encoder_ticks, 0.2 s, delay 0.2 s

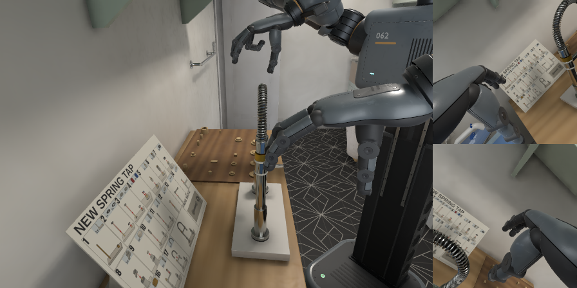R joints 113 74 -95 136 65 -102 120, 530 -178 469, 23 -20 -95, 73 -61 31, 80, tips 17 -1 124, 28 95 125, 6 95 125, -13 40 67. L joints 58 50 -28 77 91 -67 -29, 717 187 386, 15 -21 -97, -55 80 -26, 96, tips 17 13 122, 29 -106 123, 6 -107 125, -18 -107 121. Torso joints 778. Base. Camera 983 374 570, -46 -78 -42, -85 53 -6
3336,2888,964,3591,2786,885,3409,80,17,-1,124,28,95,125,6,95,125,-13,40,67,2703,2614,1732,2929,3084,1283,1714,96,17,13,122,29,-106,123,6,-107,125,-18,-107,121,778,0,0,2048

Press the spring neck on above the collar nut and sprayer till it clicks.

3332,2944,963,3622,2775,891,3383,80,17,-2,124,27,95,125,6,96,125,-13,40,67,2703,2613,1732,2928,3084,1283,1714,96,17,13,122,29,-106,123,6,-107,125,-18,-107,121,778,0,0,2048
